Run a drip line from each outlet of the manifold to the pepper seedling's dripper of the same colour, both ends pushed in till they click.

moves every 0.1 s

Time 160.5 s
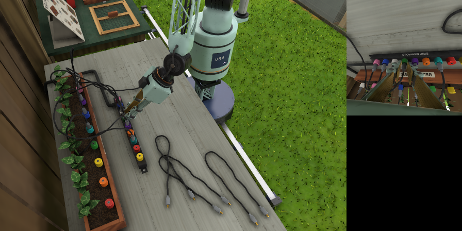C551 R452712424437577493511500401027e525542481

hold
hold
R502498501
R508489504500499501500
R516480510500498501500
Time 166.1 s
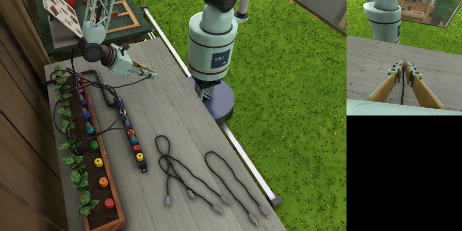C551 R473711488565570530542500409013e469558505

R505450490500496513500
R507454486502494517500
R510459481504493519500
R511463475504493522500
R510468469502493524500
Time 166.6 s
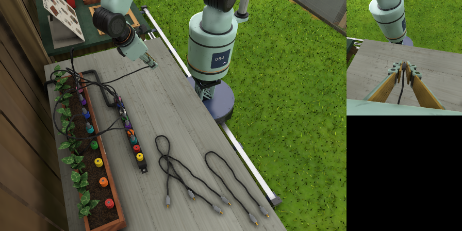C551 R477687478532587538548520415013e501532510

R510472464500494524500
R509476459498495524500
R506479452495496524500
R503482446493497523500
R497486443491498522500
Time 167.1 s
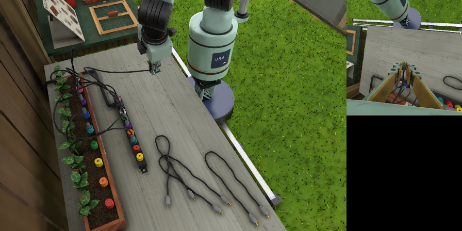C551 R480675452487593534541536416013e529523507

R491491442490500520500
R486494443488501518500
R480496443487502516500
R475498445487503515500
R472501447487504514500
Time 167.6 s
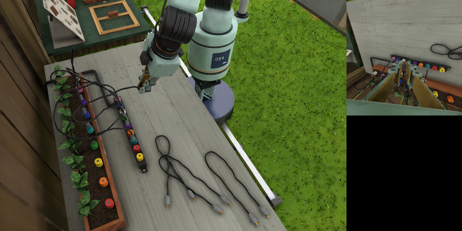C551 R470672421461590519525531408013e536527498

R468503449487504513500
R464504451486504513500
R461507454486505512500
R459509456486505512500
R456512458487505511500
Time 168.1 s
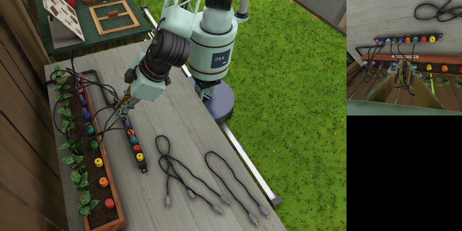C551 R450674396444583506509514401013e531538484

R455514462487505510500
R456518467488504509500
R460520474491503507500
R469522482495502505500
R478522489497501503500
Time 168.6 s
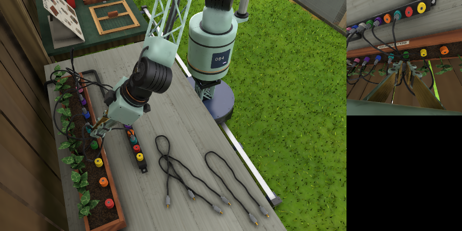C551 R431684380436577500500501400013e522552472

R487517495
R494512500500500500500
R498506502
R498503502
hold
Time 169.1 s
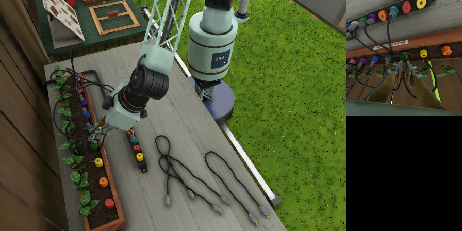C551 R428688380436577500500500400013e520556469

hold
hold
R500502500
R499507500
R498512501500500501500
R499513501
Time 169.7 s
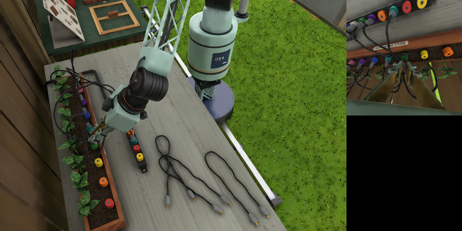C551 R428691380436577500500500400013e519557468

R500510500
R500507500
R500507500
R500507500
R500509500
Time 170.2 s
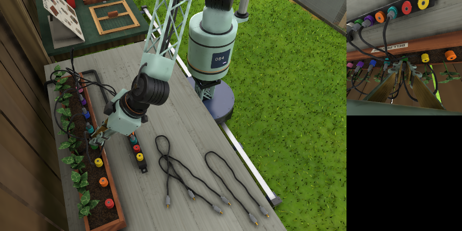C551 R428695380435576500500500400013e519559467

R500511500
R500513500
R499512500
hold
R500505500
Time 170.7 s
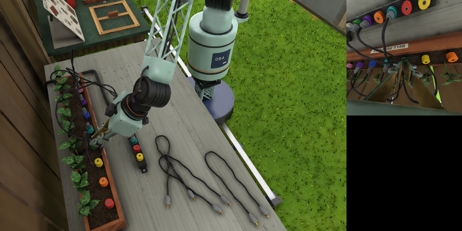C551 R428696380434575500500500400013e519560466

R500502500
R500500500
R500498500
hold
hold
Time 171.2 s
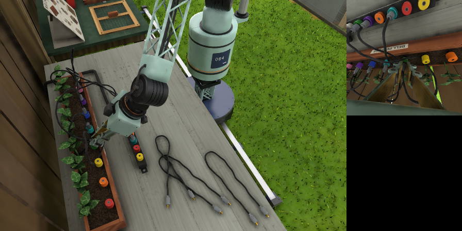C551 R428696380436576500500500400013e518559466

hold
R501498500500500500513
hold
hold
hold
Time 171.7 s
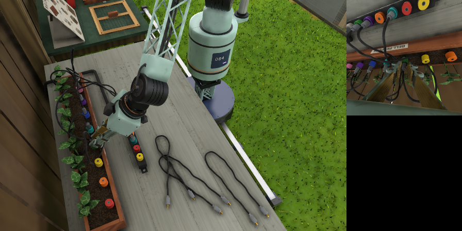C551 R428696380436576500500500400026e518559467

hold
hold
R505496500500499500500
R515487500500498500500
R527477500499497500500
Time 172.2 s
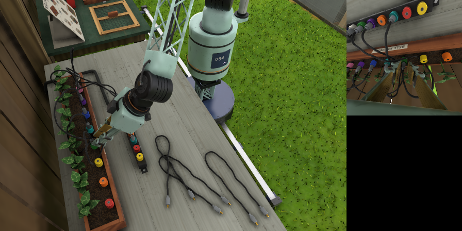C551 R432692380435576498502500400026e520557468

R537470498499496500500
R545467495499495500500
R550467492499495500500
R553473488499495499500
R555479482498495496500
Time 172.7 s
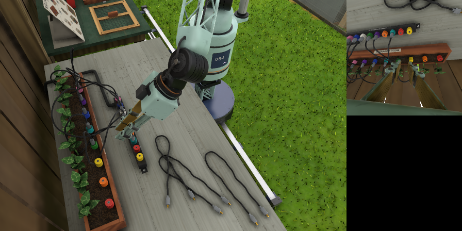C551 R459675375436576489513496401026e536543476

R548486480494498490500
R534493483490503481500
R522497486487506476500
R516499487486508475500
R514501487486508475500
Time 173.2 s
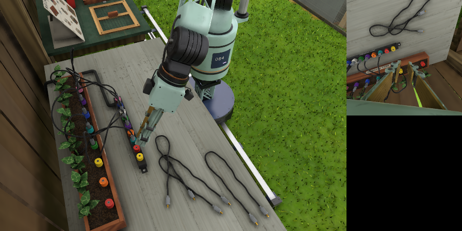C551 R475672366462589476498473404026e537537483

R512503488486508476500
R511504489487509478500
R511505488488509479500
R511507487488510480500
R509508488488511481500
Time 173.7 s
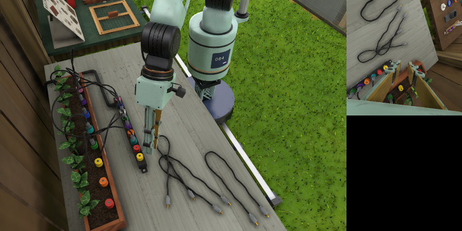C551 R481675360489591459468458415026e529536487

R510509488489511482516
R508511488490511482500
R508512488490512483500
R508513488491513483500
R508513489492513484500
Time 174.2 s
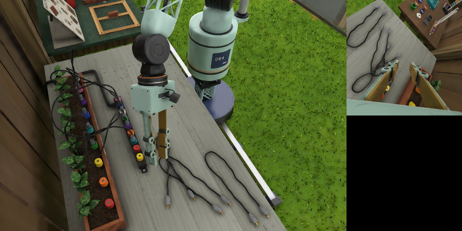C551 R487681353504583445437459434042e523539486

R506514488493513484500
R506515488493513485500
R506517488493514485500
R506518489493514485500
R505518490494514485500
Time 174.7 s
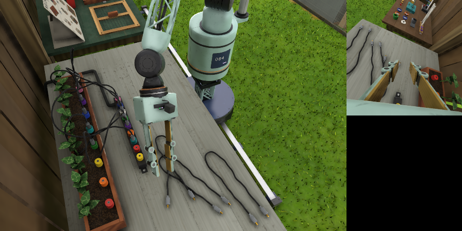C551 R490690347509574434413474458042e519544481

R504517490494515486500
R504519491494515486500
R504520491495515487500
R503521492495514488500
R504522491495513490500
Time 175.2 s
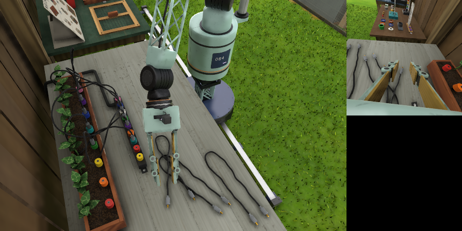C551 R493701343507565425401494486042e517552474

R502525492497509493500
R502526493499505496500
R500521494
R501513497500501500500
R500505499
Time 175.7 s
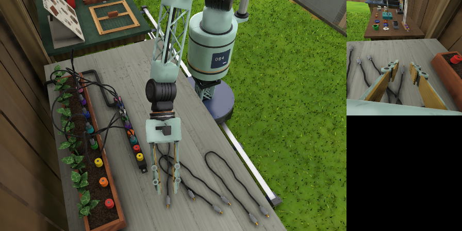C551 R493711340505564423400500494042e516560467

R501501500501500500500
hold
R500500500
R500502500500500500493
R499510497
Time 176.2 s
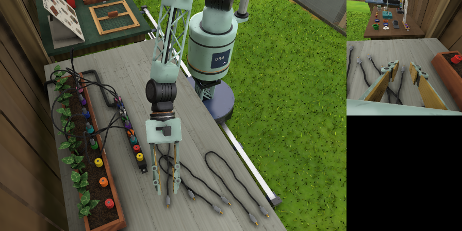C551 R493712339505564424400500493040e516560466

R499519492500499500500
R499524491
R500521494
R501516497
R500511497
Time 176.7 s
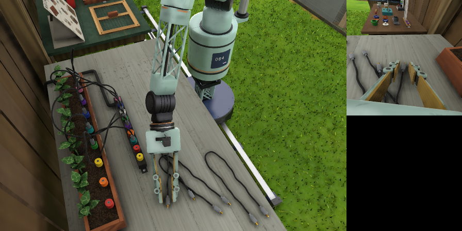C551 R493723336506564424400500492035e514569460

R500506499
hold
R500500500
hold
R500500500500500500465
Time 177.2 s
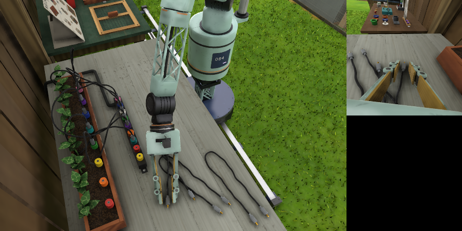C551 R493724336506564424400500493035e514570460

hold
hold
hold
hold
hold
